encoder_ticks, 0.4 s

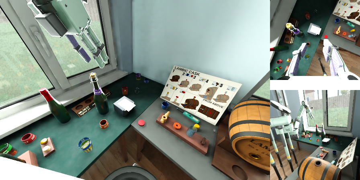R joints -80 114 31 99 55 112 -21, 552 91 479, 38 -18 -91, -43 -90 0, 52. Torso joints 598. Base. Head -6 38. Camera 242 -10 580, 78 -8 -61, -11 -99 0
1133,3340,2404,3177,2669,3323,1813,52,598,0,0,2048,1979,2479

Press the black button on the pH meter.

1133,3340,2403,3177,2669,3323,1813,52,598,42,-16,2047,1978,2478
